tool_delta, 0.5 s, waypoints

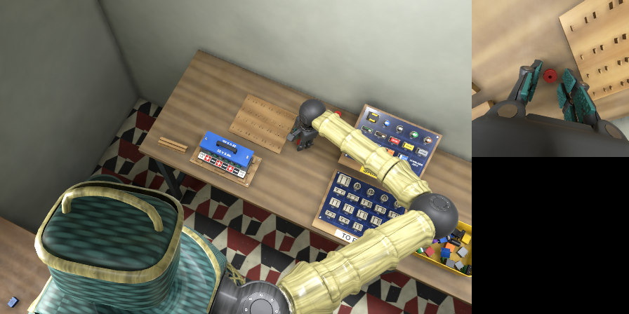R 258 1436 600, 0 100 -1, -33 1 94, 40. Base. Camera 2269, 1 94 35, 100 -1 0

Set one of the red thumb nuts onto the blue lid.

R500500511500500500460 B500500500
